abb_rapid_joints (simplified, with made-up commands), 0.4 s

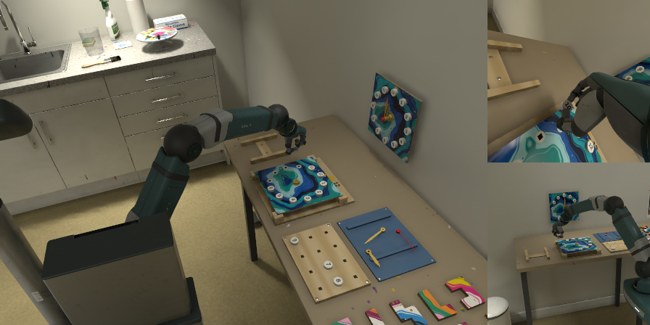R joints 62 32 77 33 -1, 386 -611 70, 0 0 -100, 48 -88 0, 9, tips 18 29 106, 18 63 108, 7 43 68. Torso joints 423. Base. Camera -625 -186 872, 77 -17 -61, -28 -96 -9
MoveAbsJ [62.4,31.8,76.7,33.3,-1.0], v10, fine, tool0;
g_MoveTo 9.3;
Set_thumb [17.8,29.1,106.5];
Set_index [18.2,63.3,108.3];
Set_middle [6.6,43.4,68.5];
Set_torso [422.8];
Set_base [0.0,0.0,0.0];

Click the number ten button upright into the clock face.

MoveAbsJ [65.0,30.4,83.3,28.3,-0.5], v150, fine, tool0;
g_MoveTo 6.3;
Set_thumb [17.6,30.5,105.3];
Set_index [18.7,60.1,107.0];
Set_middle [6.5,43.4,68.8];
Set_base [0.5,0.0,0.0];
